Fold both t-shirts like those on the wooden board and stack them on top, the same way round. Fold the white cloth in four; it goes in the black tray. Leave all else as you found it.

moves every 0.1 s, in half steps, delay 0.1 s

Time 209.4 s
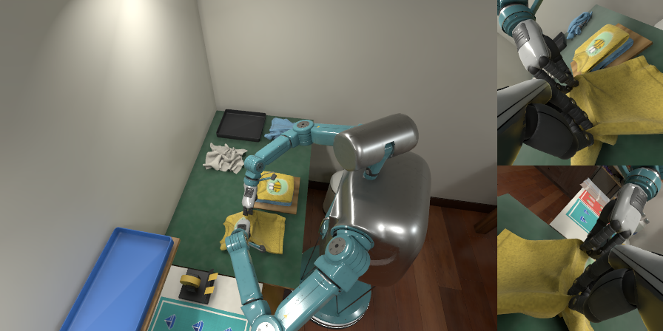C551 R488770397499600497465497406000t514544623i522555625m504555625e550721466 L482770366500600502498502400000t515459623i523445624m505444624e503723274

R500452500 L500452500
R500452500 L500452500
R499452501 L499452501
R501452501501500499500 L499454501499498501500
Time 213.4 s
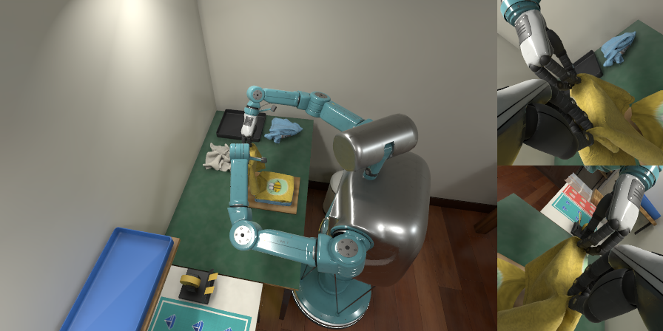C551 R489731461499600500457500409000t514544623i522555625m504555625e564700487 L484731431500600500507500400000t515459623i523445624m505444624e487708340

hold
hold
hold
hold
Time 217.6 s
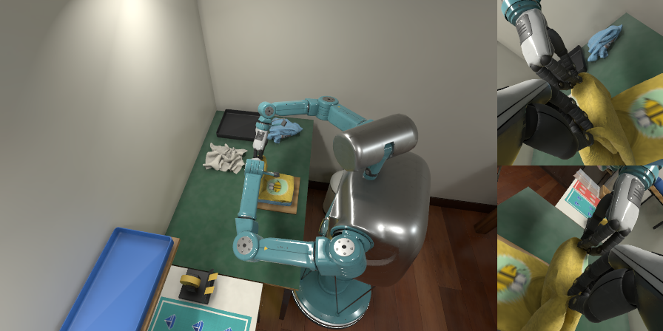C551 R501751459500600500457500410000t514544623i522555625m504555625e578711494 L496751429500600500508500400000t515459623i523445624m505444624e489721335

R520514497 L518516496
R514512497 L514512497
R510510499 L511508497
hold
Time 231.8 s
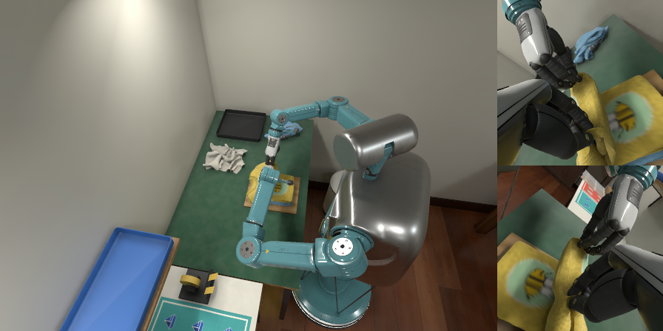C551 R515761456500600500457500410000t514544623i522554625m504555625e591715498 L510761426500600500508500400000t515459623i523445624m505444624e491728333

R531522494 L530522493
R531522494e527496507 L531522494
R531522494 L531522494
R530522496 L530524493
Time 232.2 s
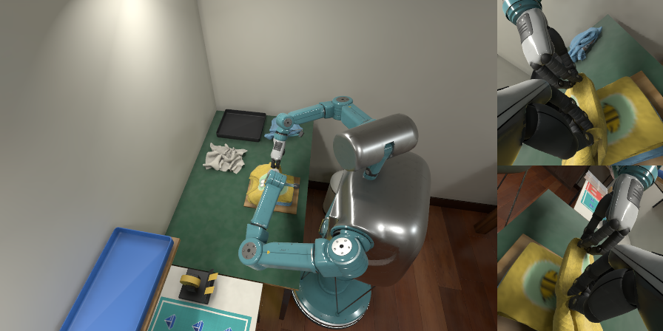C551 R522766455500600500457500410000t514544623i522554625m504555625e597716499 L516766425500600500508500400000t515459623i523445624m505444624e493732333

R530524496 L528524494
R528522494 L530524496
R530522496 L528522494
R530524496 L530524493
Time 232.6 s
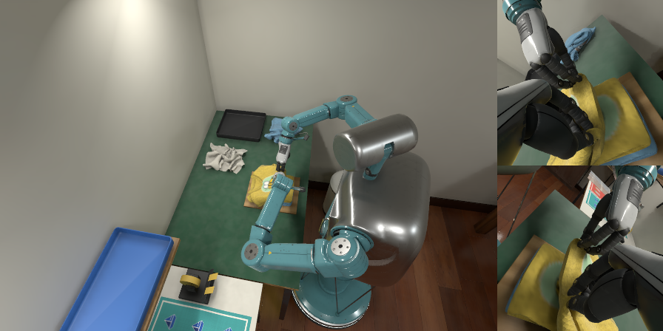C551 R528771454500600500457500410000t514544623i522554625m504555625e603716499 L522771423500600500508500400000t515459623i523445624m505444624e495736333

R530526496 L530524493
R528524494 L528526494
R527524496 L527524496
R524524496 L527522496
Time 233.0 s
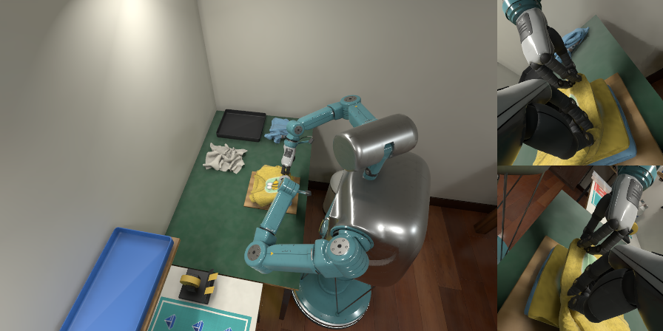C551 R534776453500600499457499410000t514544623i522554625m504555625e608717500 L528776422500600500508500400000t515459623i523445624m505444624e498740333

R521522496 L523522494
R518516496 L516518496
R513512499 L511512497
L507506499
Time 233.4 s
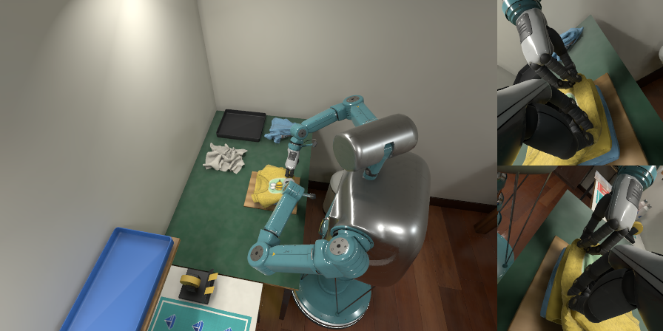C551 R539780452500600499457499410000t514544623i522554625m504555625e611717500 L533780421500600500508500400000t515459623i523445624m505444624e500743333

R503502500
hold
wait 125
R500502500i498480490 L500502500
R500504500t505524488i498484492m501491496 L500504500t503474488i497516493m500508497
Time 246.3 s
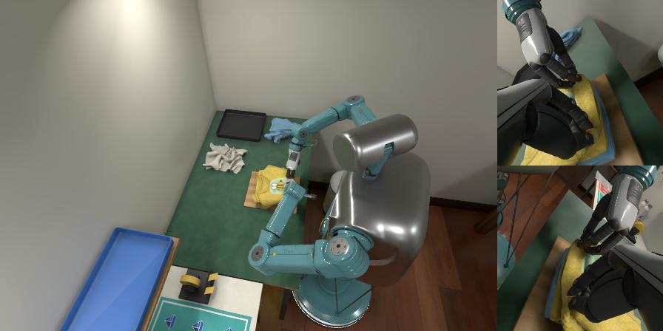C551 R539781452500600499457499410000t513544623i522554625m504555625e612717500 L534781421500600500508500400000t515459623i523445624m505444624e501744333

Rt503505497i499497498m500501499 Lt501493496i498503498m499499499
Rt502489501i500508500m500508500 Lt500509501i498493501m499493501
Rt503485502i502510501m500509501 Lt500512501i498490501m499492501
Rt503484502i501510501m500509501 Lt500513501i499490501m500492501
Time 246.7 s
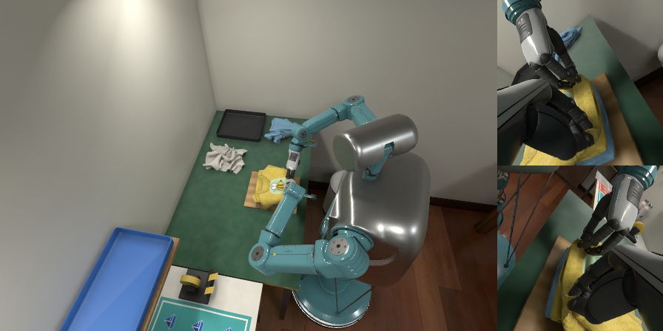C551 R539781452500600499457500410000t513542622i520556624m504557624e612717499 L534782421500600500508500400002t515460623i522444624m504442624e501744333

Rt501491501i501505501m500504501 Lt500507501i499495500m500494501
Rt500498500i500501500m500501500 Li500499500
Li500501500m500500501
R500498500t499498500i500502500m500502500 L500498500t500502500i500498500m500499500
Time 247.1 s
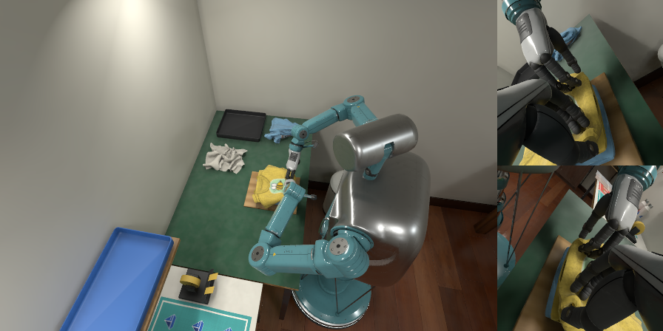C551 R539781452500600499457500410022t516528624i521565625m504565625e612717499 L534782421500600500508500400022t515472624i521435625m504433625e501744333

R500494500 L500494500
R500488503 L500486497
R500478506t500498500i500502500m500502500 L499478496t500502500i500498500m500498500
R501474507 L497476494m500499500
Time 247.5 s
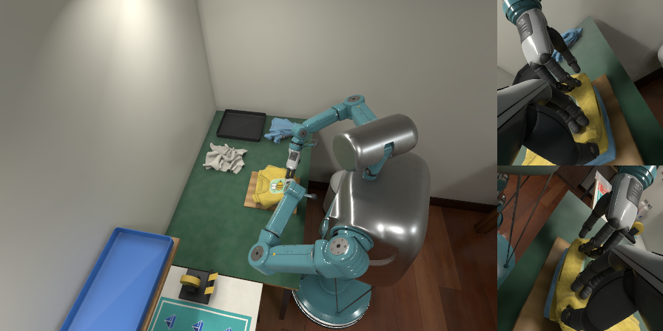C551 R539780452500600499457499410025t515526624i521567626m504567625e612717500 L534780421500600500508500400025t515473624i521433625m504433625e501744333

R501482504 L499482496
hold
hold
hold
R492486506 L492486500e492486500
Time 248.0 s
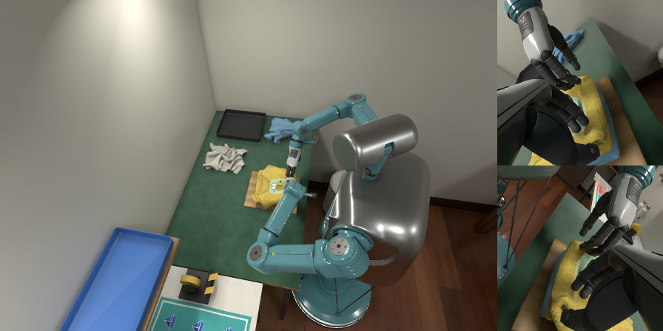C551 R540777453500600499457500410028t515525624i521568625m504568625e613715500 L533777420500600500508500400028t515475624i521432625m504432625e500742333

R482472510500502500500 L480472497500498500500e484476499
R469458517501504501500 L466458495500496500500
R462450521500506500500 L458452495500494500500
R456450524501506499500 L452450495500494500500
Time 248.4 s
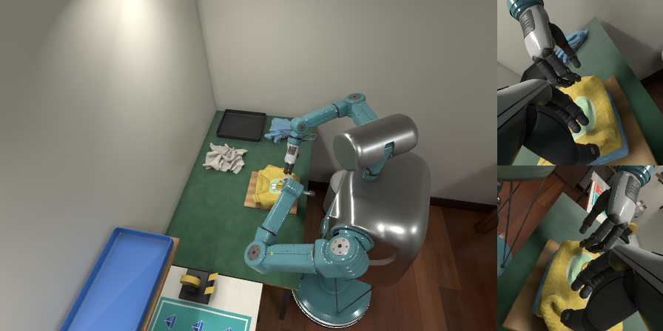C551 R536772455500600500455500410028t515525624i521568625m504568625e611714500 L530772420500600500510500400028t515475624i521432625m504432625e497738333

R453456524501506499500 L448456493499494499500
R449460526500506500500 L445460496500494500500
R448464527500506500500 L442464496500494500500
R445466527501506501500e458490497 L439466496500494500500
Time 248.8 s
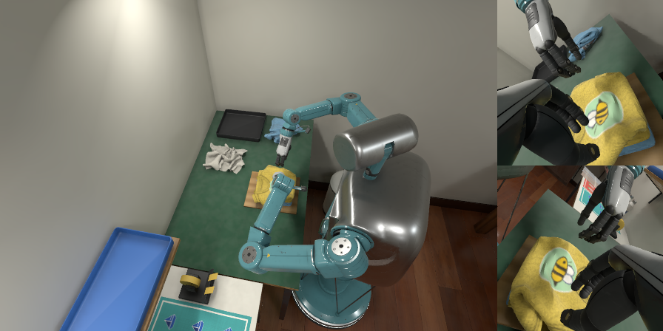C551 R526762460500600500452500413028t515525624i521568625m504568625e604713500 L519762418500600500514500401028t515475624i521432625m504432625e493732330

R444470526501506501500 L436468496500494500500
R441472529500506500500 L435472498500494500500
R439474527500508500500 L432474498500494500500
R441478526 L435478498500494500500
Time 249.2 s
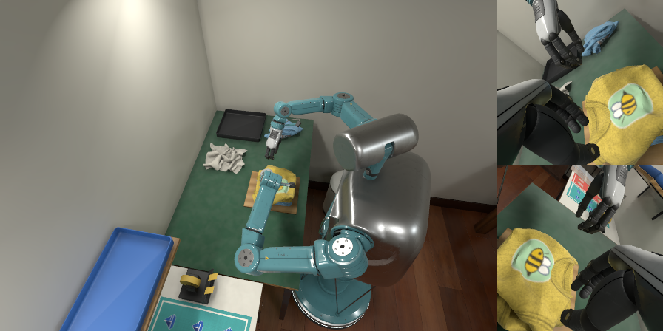C551 R515755466500600500448500415028t515525624i521568625m504568625e594712499 L506755418500600500518500402028t515475624i521432625m504432625e490727326

R446484523501506501500 L441484498499494501500
R456490519 L452490497499494501500
R468494516500504500500 L465494499
R483498509 L480496500
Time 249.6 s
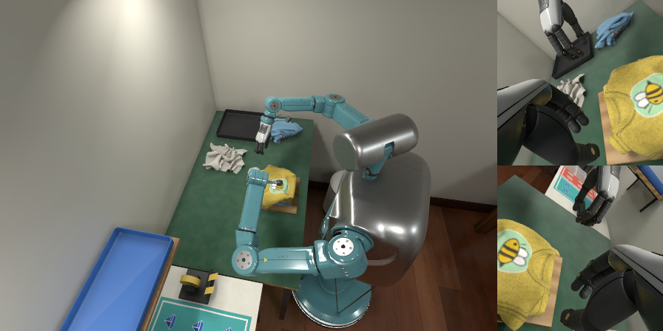C551 R503752471500600500445500417028t515525624i521568625m504568625e584711496 L493752417500600499522499403028t515475624i521432625m504432625e488724325

hold
R500500500501500501500
hold
hold
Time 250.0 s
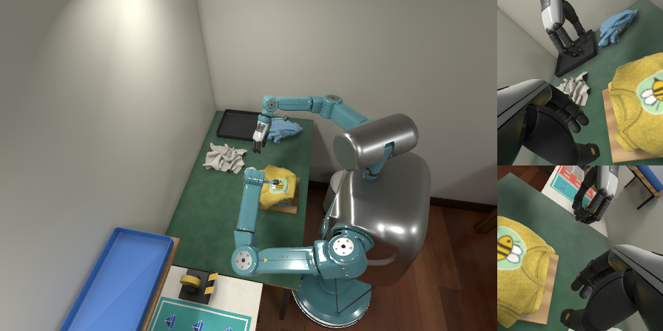C551 R501751472500600500444500417028t515525624i521568625m504568625e582711496 L491751417500600499523499403028t515475624i521432625m504432625e488723324

R503506503494498503500t500499500i500501500m500501500 L504508496506502500500t500501500i500499500m500499500
R509514506489496506500t500498500i500502500m500502500 L508518491513504501500t500502500i500498500m500498500
R513522510483492509500 L513526487518508501500
R516528513479490510500t500498500i500502500m500502500 L515532484523510500500t500502500i500498500m500498500
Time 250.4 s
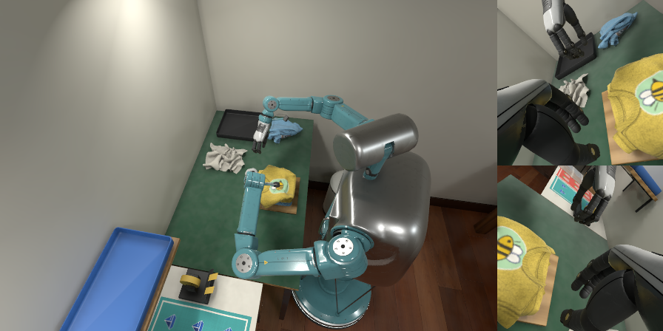C551 R502753472498600496445496417029t515525624i521569626m504569625e584712496 L492753416499600504522504402029t515475624i521431625m504431625e488725321

R517532514477488511500 L514536483524512501500
R517532514477488511500t500498500i500502500m500502500 L515536482525512503500t500502500i500498500m500498500
R517532514476490510500 L517536483527512501500
R516532513476490510500t500497500i500502500m500502500 L517536483525510500500t500503500i500498500m500498500
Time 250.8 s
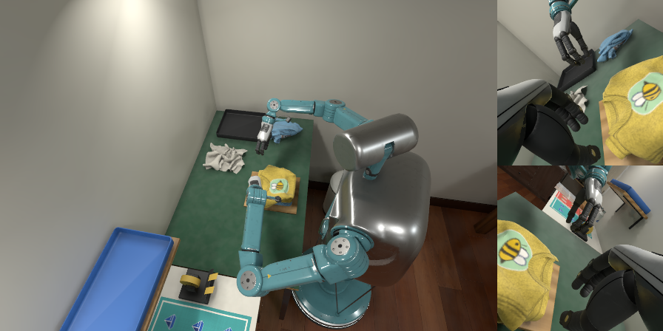C551 R505759474491598480453478414033t515523624i521571626m504571625e587718495 L495760414499598521513520403033t515477624i521429625m504429626e493733310

R516532513477488511500 L517536483524510501500
R516532513477488511500t500497500i500502500m500502500e490520490 L515536482524512501500t501503500i500498500m500498500
R517532514476488510500 L514536483525512500500e521510453
R516534513477488509500t501498500i500502500m500502500 L515536484525510500500t500502500i500498500m500498500e517504457
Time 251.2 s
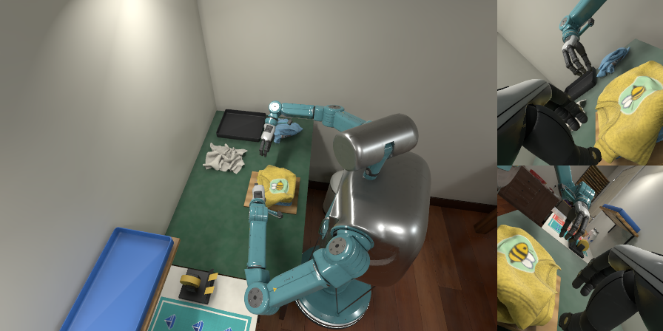C551 R508765476486592463462460417038t515520624i522573626m504573626e587724493 L499767411500593538505538408038t515480624i521427625m504427626e499739298

R516534513479490510500 L515536484525510503500
R516532513479490510500t500498500i500502500m500502500 L517536483524512501500t500502500i500498500m500498500
R513526510482490507500 L514530486521510501500
R509524508486492506500t500499500 L508522491517506500500
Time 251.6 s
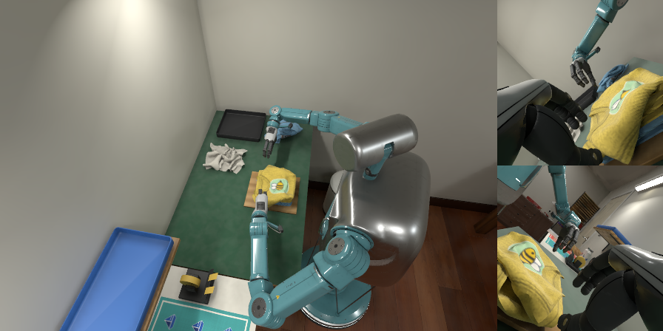C551 R511771479483583447472444422042t515518624i522575626m504575626e580728489 L502774408503584554498554416042t515482624i521425625m504425626e501738291

R509516506489494506500t500499500m500501500e421486455 L507520493514506500500t500501500i500499500m500499500
R507508501e440486466 L504518493511504500500
L503514491510504501500
L507510496
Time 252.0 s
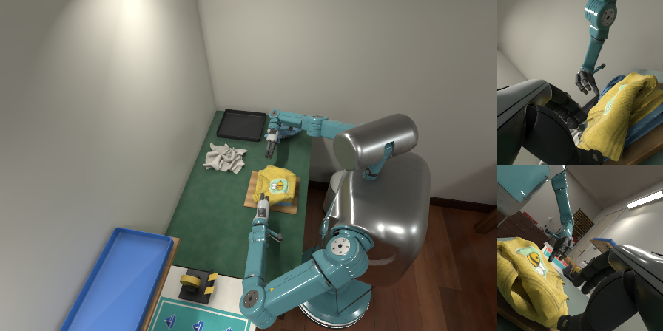C551 R513775479481577439478436427044t515517624i522576626m504576626e567727481 L503778406505578563494563423044t515483624i521423625m504423626e494728292

hold
L500500500
hold
hold
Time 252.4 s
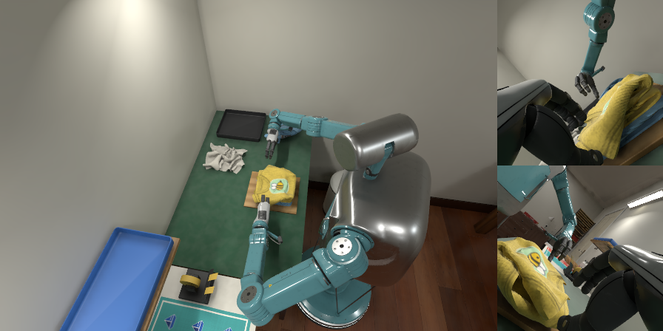C551 R513775479482577439478436426044t515517624i522576626m504577626e567727481 L504780406506576565493565424044t515483624i521423625m504423626e493726293

R500502500e507504504 Lm500501500
R500502500500504500500e533514518 L500500500497500500500
R501502499500508500500t500501500i500499500m500499500e557520528 L499502501t500497500i500502500
R503502497500512500500e565520528 L499504504494500500500t500493499i500504499m500502499
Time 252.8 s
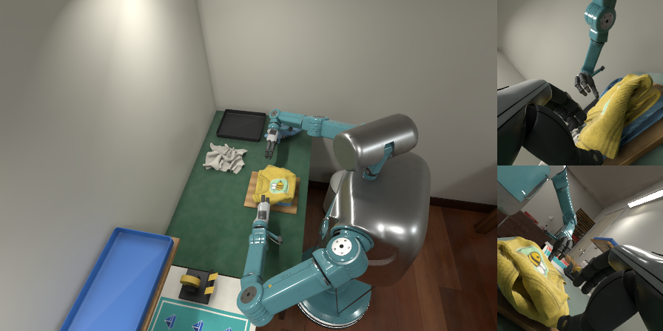C551 R513775479482577439477437426044t515517624i522576626m504577626e570728482 L504780406506577564493564424044t515483624i521423625m504424626e493726293

R501504496500512500500t500503500i499498500 L497508506494500500500t500499500i500501500m500501500
R500506494500514500500t500507499i499495499m500497499 L497508506494500500500t500495500i500503500m500503500
R499508493500512500500t500501500i500499500m500499500 L497510506494500500500t500501500i500499500m501500500
R501508493500512500500t500504500i500497500m500497500 L500510506494500500500t500495500i500503500m500502500
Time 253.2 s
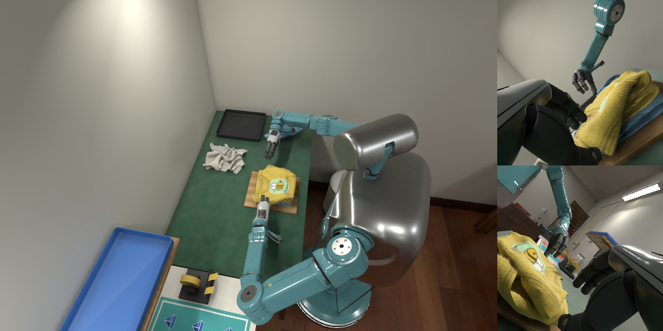C551 R513776478477578441471437428040t515520624i521574625m504575625e581732487 L504781407506579561493561421038t515479624i521426625m504425625e493727294

R501508493500510500500t500499500i500501500m500499500 L500510506496500501500t500501500i500501500
R500508494501510501500t500499500 L500510506496500501500t500499500i500501500m500501500
R499510493501508501500i500501500 L499510507496500501500t500502500m500501500
R500510492501508499500 L499510507496500501500t500501500i500501500m500501500
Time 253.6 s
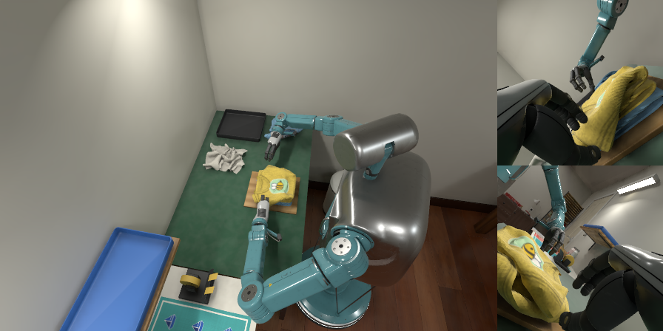C551 R513777477472578444465437430036t515521624i521573625m504573625e588734489 L504783408506581558493558419035t515477624i521428625m504427625e494729296

R500508492500508500500t500501500i500499500m500499500 L500510506t500499500i500500501
R500508494500508500500t501506499i500496499m500498499 L500510506497500500500t501494499i500503499m500502499
R500508494500508500500t500501500i500499500m500499500 L500510506497500500500t500499500i500501500m500501500
R499510493500506500500t500505500i500497500m500498500 L499510507496500499500t500495499i500504499m500503499
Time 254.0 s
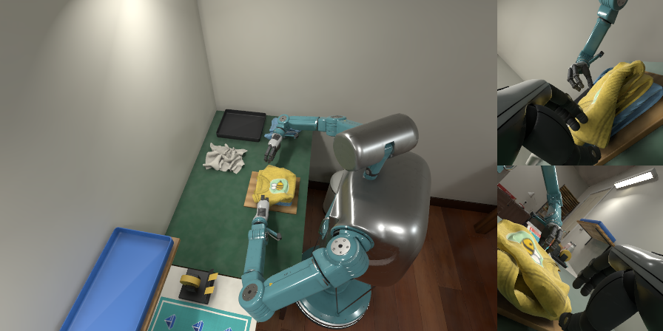C551 R513779476470578446461438432035t515522624i521572625m504572625e592735489 L503785409505583556492556418033t515476624i521428625m504428625e494731297

R499508493500506500500t500499501i500501501m500500501 L500510506497500500500t500502501i500500501m500501501
R499508493t500498500 L500510506t500499500i500501500m500501500
R499510493t500497500 L500510506499500501500t500503501i500499501m500499501
R497510494500502500500t500498500 L500510506
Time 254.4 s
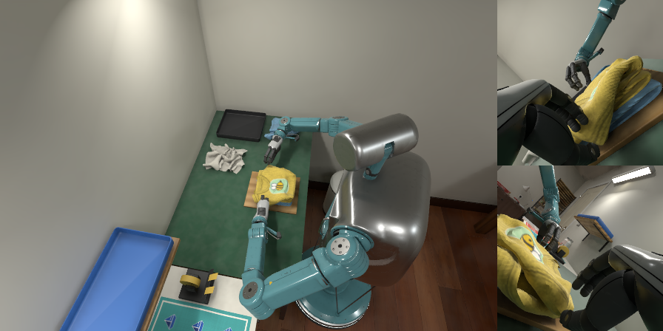C551 R512781474468578447458438434033t515524624i521571626m504572625e595737489 L503787410505584555492555417030t515475624i521430625m504430625e494732299

R497510494 L501510507
R496508493 L501510507
R496510493 L500510506
R496510493 L500510506
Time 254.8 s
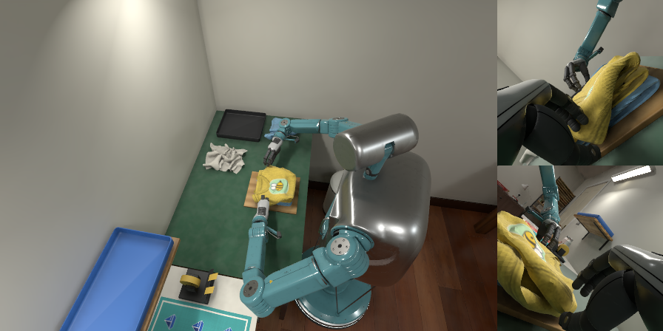C551 R512783473467578447458438434035t515522624i521572626m504572626e595738488 L504789412505584554492554416032t515477625i521430626m504430626e495733300

R496510493 L500510508
R497510494 L500510508i500500499
R496510496 L500510506m500500499
R496506496 L501508504
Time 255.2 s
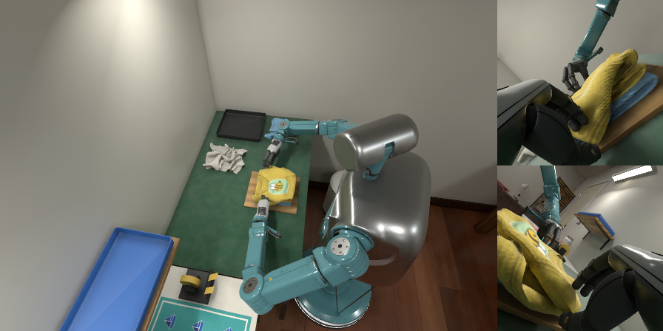C551 R511785471467578447458438434035t515522624i521572626m504572626e594739487 L504791413505584554492555417032t515477625i521430626m504429626e494734303

hold
hold
hold
Li500499501m500500501
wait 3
